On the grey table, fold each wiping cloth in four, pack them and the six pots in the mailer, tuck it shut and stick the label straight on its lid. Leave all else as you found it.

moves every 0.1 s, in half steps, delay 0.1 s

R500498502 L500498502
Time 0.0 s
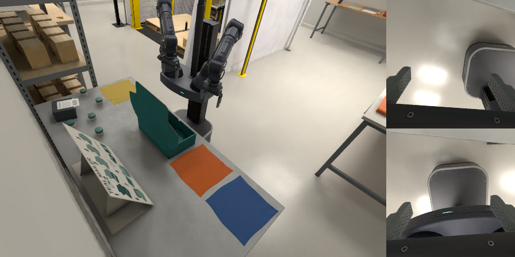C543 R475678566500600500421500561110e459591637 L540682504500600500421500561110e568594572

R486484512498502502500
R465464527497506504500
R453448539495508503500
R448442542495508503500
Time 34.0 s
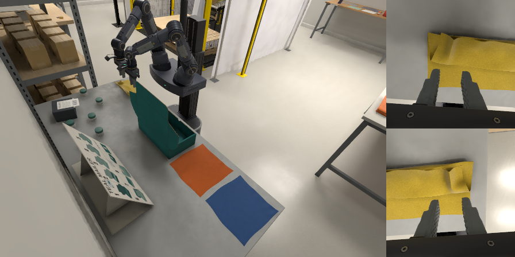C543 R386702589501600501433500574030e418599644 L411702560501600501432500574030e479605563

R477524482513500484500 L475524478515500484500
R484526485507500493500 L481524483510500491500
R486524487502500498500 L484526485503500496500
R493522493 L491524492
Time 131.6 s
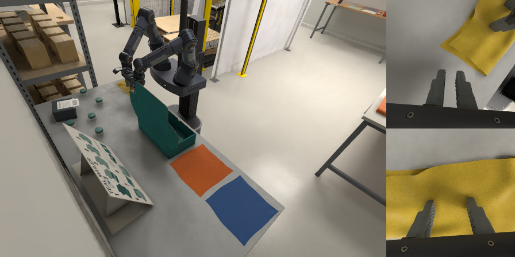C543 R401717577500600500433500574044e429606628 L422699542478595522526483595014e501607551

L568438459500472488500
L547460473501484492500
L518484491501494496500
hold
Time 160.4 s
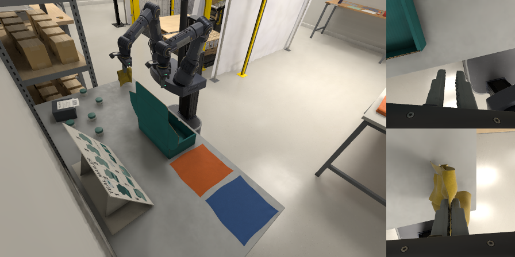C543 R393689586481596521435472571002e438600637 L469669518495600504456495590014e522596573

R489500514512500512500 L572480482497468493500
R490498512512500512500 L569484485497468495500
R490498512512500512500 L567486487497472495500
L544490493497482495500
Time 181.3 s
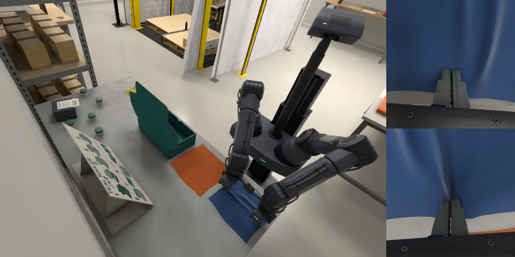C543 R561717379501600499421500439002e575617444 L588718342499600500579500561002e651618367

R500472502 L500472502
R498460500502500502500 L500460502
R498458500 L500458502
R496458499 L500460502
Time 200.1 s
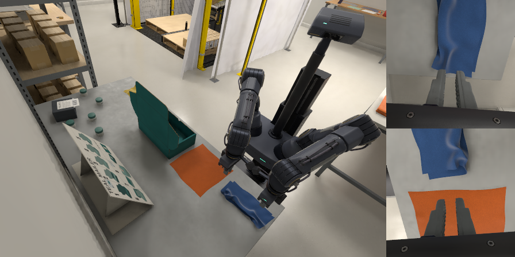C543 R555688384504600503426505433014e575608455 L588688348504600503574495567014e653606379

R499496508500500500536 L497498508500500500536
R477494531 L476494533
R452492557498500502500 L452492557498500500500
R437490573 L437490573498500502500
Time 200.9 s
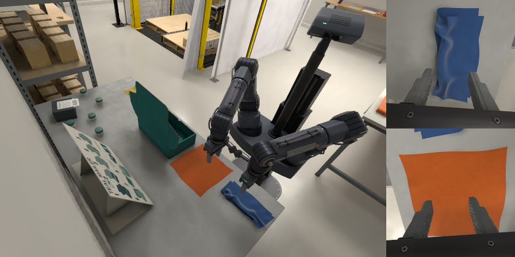C543 R539686402503600502426503433050e569603468 L572685366503600502574497567050e645606383

R439490571e491488543 L437492573499500504500
R437490573498500502500 L437490573
R439490571 L439490571498500502500
R437490573500502502500 L439490571498500502500
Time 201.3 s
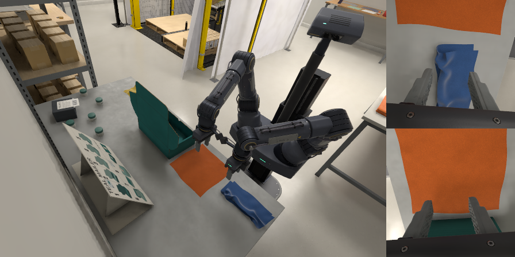C543 R526684417501600500426501433050e566600477 L558684381501600501574499567050e635607387

R442492567499500504500 L444492566
R464494543 L464494543500500502500
hold
hold
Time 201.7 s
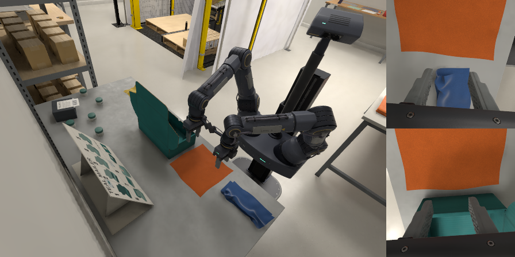C543 R516683428500600500426500433050e564599485 L548683392501600500574500567050e626609392

hold
hold
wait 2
R504498499 L504500501
hold
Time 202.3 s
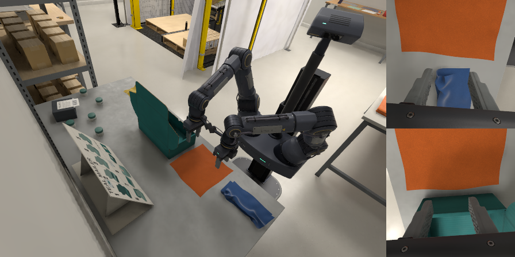C543 R516683428500600500426500433050e564599485 L549683391500600500574500567050e626609392

hold
hold
R500540500 L498540502
R498582500 L493580503
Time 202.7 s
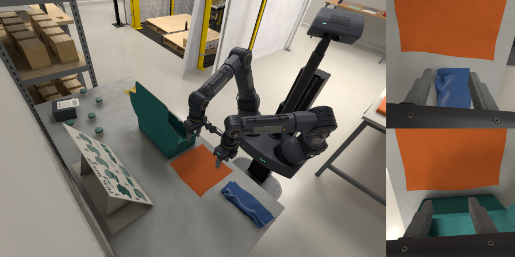C543 R516683427500600500426499433050e564599485 L549683391500600500574500567050e626609392

R496596499 L489596502
R496586501 L491586503
R498574500 L496574501
R500564500e483522471 L498564502
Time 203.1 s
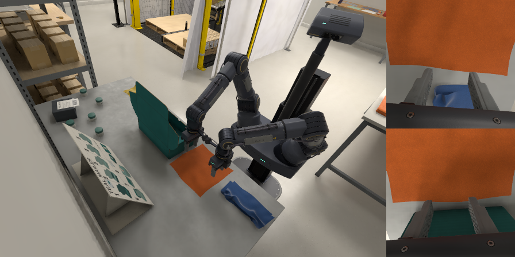C543 R515703427500600500426500433050e559603479 L547703392501600500574500567050e620614391

R500554500e486518473 L498554502
R500542500e487516480 L500542502
R502534502e489514484 L502534500
R504528503 L502530500
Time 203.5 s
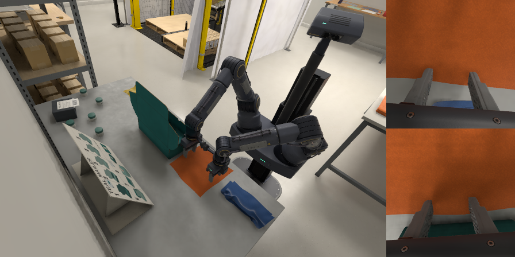C543 R514714427500600500426500433050e556607474 L546714392500600500574500567050e616619390

R502520500 L502522500
R500514500 L502514502
L502506500
hold
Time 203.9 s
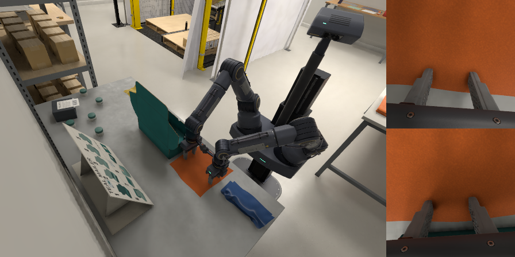C543 R515717427500600500426500433050e555608472 L546718392500600500574500567050e614621389

hold
R502504500500500500490 L500504500500500500490
L500504502
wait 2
R502504500
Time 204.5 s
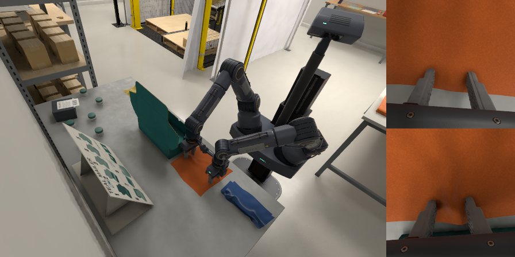C543 R515717427500600500426500433040e555609472 L546718392500600500574500567040e614621389

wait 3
R504504499498500500490 L502504502500500500490
R504504499498500500490 L499504504500500500490
R504504499500500500490 L499504504500500500490
L502504502
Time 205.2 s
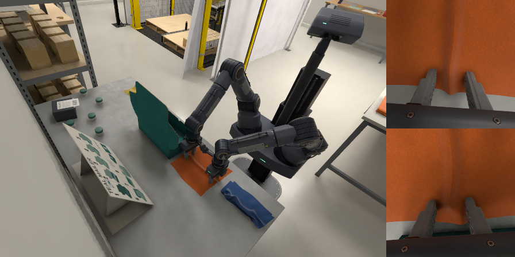C543 R515717427500600500426500433038e555609472 L545718392500600500574500568033e614621389

hold
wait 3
R504504501500500500492 L502504502500502500492
R504504499
L501504504
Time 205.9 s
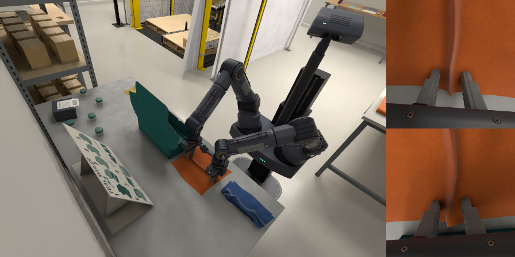C543 R515717427500600500426500433030e555609472 L545718392500600499574500567030e614621389

hold
L502504502
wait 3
R504504501498500500491 L502504502502500500492
L501504504
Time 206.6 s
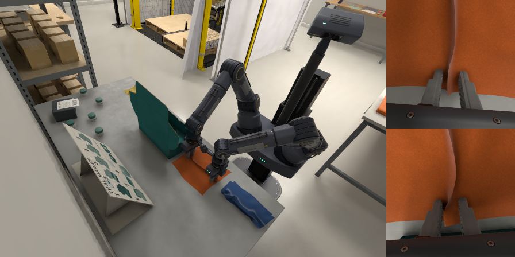C543 R515717426500600500426500433022e555609472 L545718392500600499574500567022e614621390

L501504504500500500492
R504506499 L502504502
hold
hold
hold
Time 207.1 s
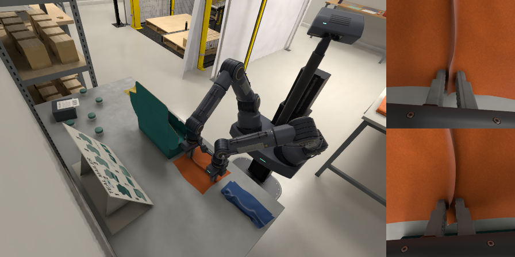C543 R515717426500600500426500433013e555609472 L545718393500600500574500567014e614621390

hold
R502502500 L502500502
R502498500 L502498502
R502498500500500500500 L502496502
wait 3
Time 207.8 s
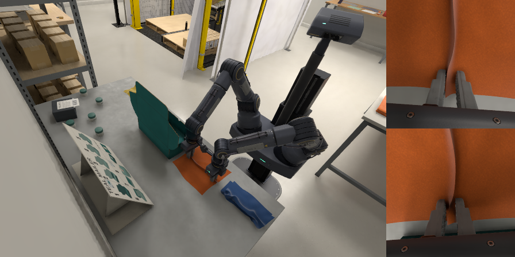C543 R515717426500600500426500433013e555609472 L545717393500600500574500567014e614621390

R502498500500500500493 L502498500500500500486
R502498500500500500493
R502498500500500500493
hold
R502500500500500500495
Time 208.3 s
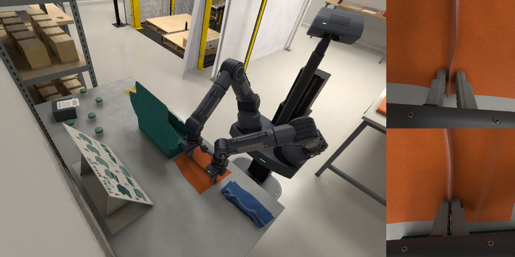C543 R515717426500600500426500433003e555609472 L545717393500600500574500567012e614621390

hold
hold
hold
R502476500 L502476500
R502452500 L502452500
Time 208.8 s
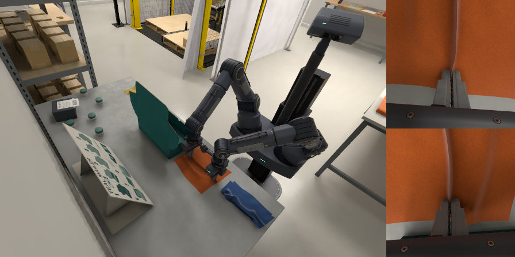C543 R515717426500600500426500433002e555609472 L545717393501600500574500567002e614621390

R502438500 L502438500
R502440500 L502442500
R500440500 L500442498
R498442498 L500442498
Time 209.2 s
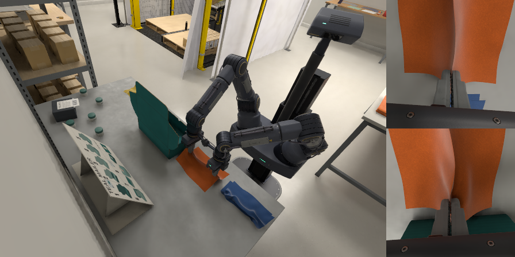C543 R515705426500600500426500433002e558605476 L545705393500600500574500567002e617617391

R496444497 L498442498
R495440495 L499440496
R495442495 L499442496
R495446495 L497446495
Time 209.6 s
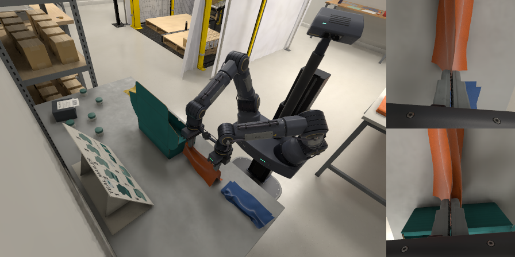C543 R514693425500600500426500433002e560602480 L544693392500600500574500567002e620614392

R498466498 L499466496
R500488500
hold
hold
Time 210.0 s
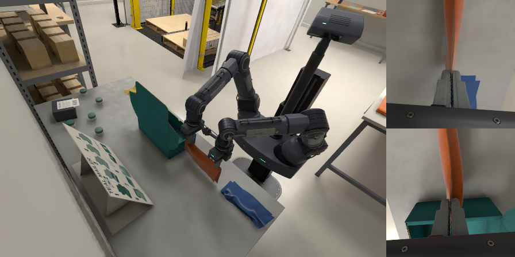C543 R513687425500600500426500433002e561601481 L544687391500600500574500567002e621613393

hold
hold
hold
hold
